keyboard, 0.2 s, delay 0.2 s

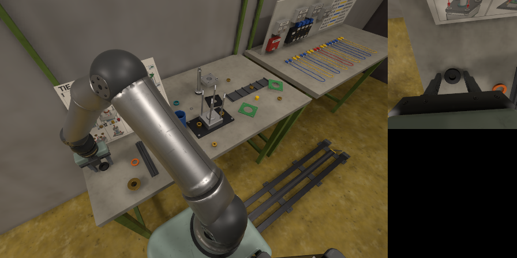R -390 665 332, 0 100 0, 85 0 53, 54. Base. Camera 678, 0 78 63, 100 0 0

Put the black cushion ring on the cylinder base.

> x33
